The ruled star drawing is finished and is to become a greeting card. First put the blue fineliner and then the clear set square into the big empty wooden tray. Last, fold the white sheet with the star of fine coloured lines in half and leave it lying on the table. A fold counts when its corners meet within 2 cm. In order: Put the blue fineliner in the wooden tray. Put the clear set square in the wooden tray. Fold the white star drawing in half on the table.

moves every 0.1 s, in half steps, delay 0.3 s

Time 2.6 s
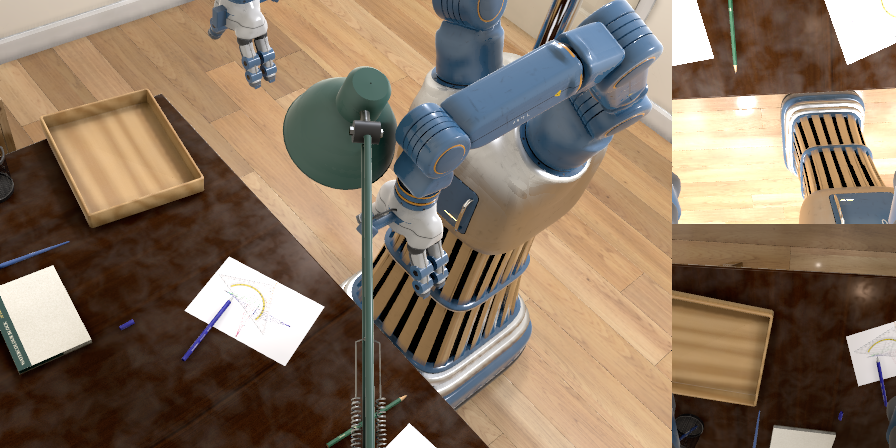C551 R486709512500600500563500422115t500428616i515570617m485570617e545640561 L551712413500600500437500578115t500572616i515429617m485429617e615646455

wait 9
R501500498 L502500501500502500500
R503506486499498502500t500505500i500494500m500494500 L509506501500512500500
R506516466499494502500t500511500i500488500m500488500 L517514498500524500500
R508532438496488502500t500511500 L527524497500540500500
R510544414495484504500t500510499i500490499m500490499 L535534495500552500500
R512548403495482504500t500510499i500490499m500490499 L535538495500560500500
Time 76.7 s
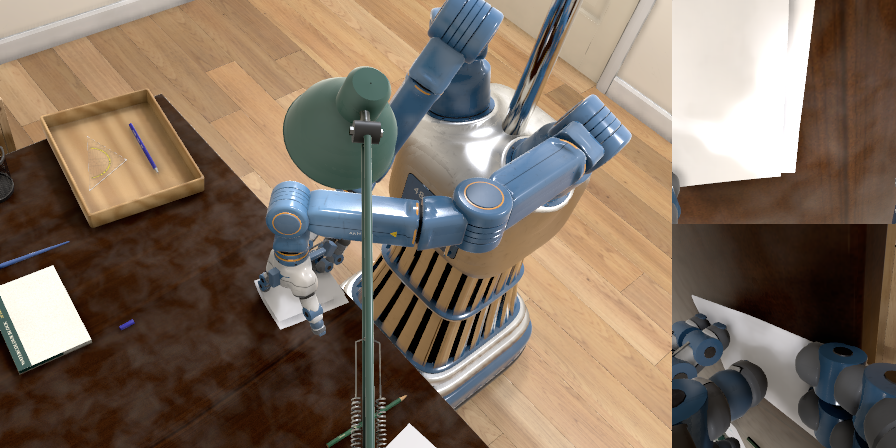C551 R528788463457570442570566527015t500480616i514515616m485519617e578678505 L519784434512598484559480422115t500572616i515429617m485429617e590727445

L486514501509506508500
Ri503510503 L490518501504504505500
Ri503511503 L495520501
L499518502502502501500
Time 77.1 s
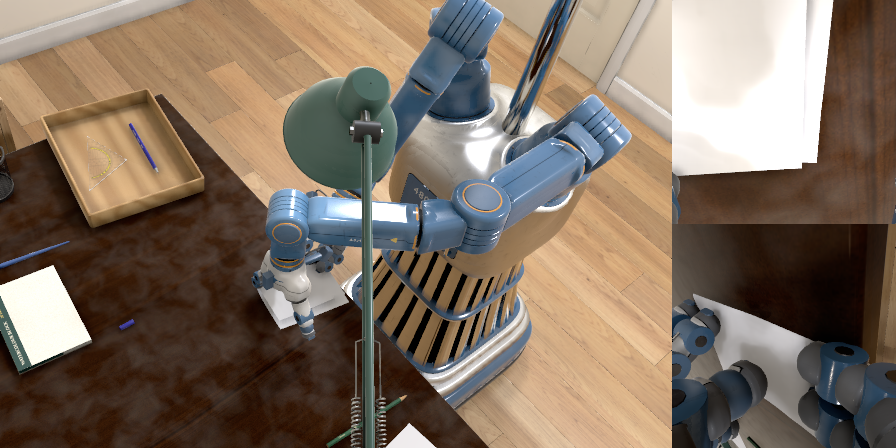C551 R528787463457570442570566527016t500480616i515516617m485519617e578678505 L515786435506600492556490418115t500572616i515429618m485429617e589728445

Ri503511503 L500512500
L501506498500500500500
Ri503512504
Lm499501500
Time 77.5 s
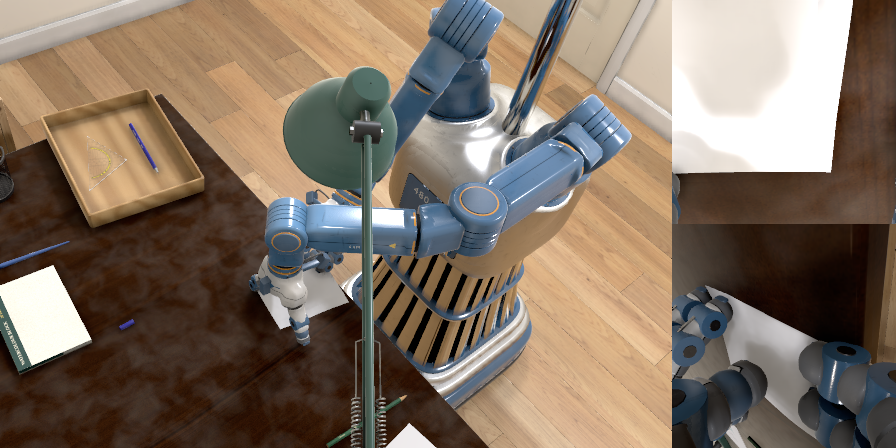C551 R528787463457570442570566527016t500480616i515517617m485519617e578678505 L514790435504600494554493416115t500572616i515429617m485429617e589731445

hold
R501504503 Lm499502501
R502494504i503512503
R502482504 Li500501501
R497466510i502509502 L501496503
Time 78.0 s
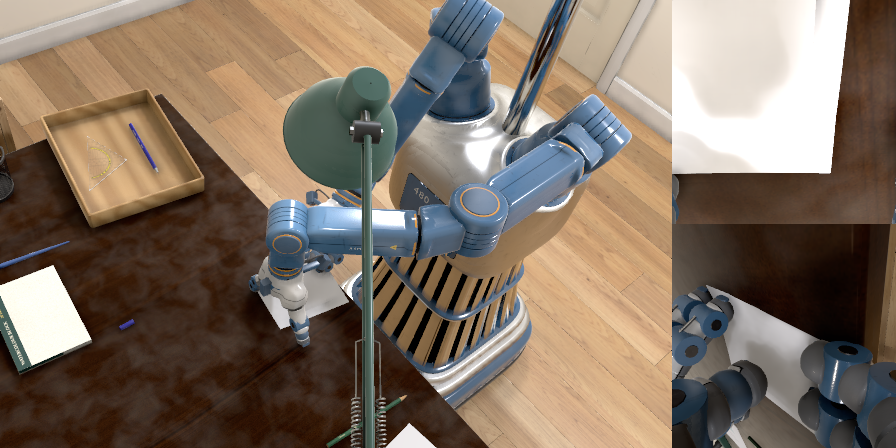C551 R528787463457569442570566527016t500480616i515518617m485519617e578678505 L514790435503600495554494416115t500572616i515429617m485429617e589731445

R488454521i499499500 L501486503
R474454545i498493498 L508478507e509494492
R463456564i498491498 L518474513498502499500
R455458574i498493498e453458574 L533484526498506499500m500499500
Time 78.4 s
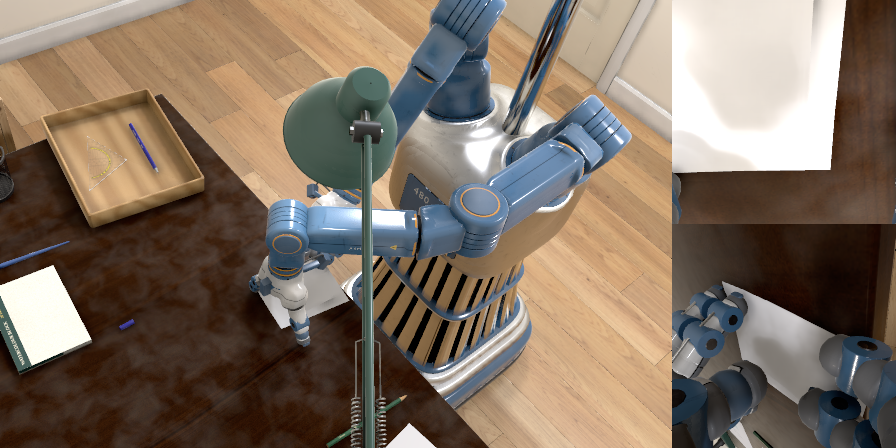C551 R527780465457570443570566528022t500480616i518528620m485519617e578672510 L514789435504600495554493416115t500572616i515429618m485430618e589730445

R456460576 L548498537500510500500
R460462569 L546508533500508500500
R467468557 L530516520500504500500
R479482536 L510522506m500501500
